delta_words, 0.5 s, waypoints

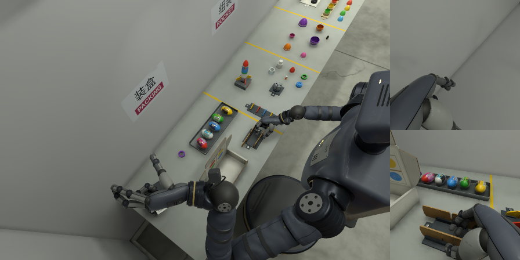R 261 1184 564, -33 82 -47, -82 0 57, 23, tips 15 28 124, 24 66 125, 6 66 125, -10 40 66, -21 39 60. L -194 544 166, -76 2 65, 64 22 74, 96, tips 15 12 123, 23 -106 124, 6 -106 125, -10 -40 66, -22 -39 60. Camera 2030, -8 89 46, 100 9 0

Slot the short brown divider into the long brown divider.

R right 0 cw 1 tipright 1 close 18t500508500i500490501m500489500r500500500l500500500 L right 0t500500500i499500500m500500500r500500500l500500500
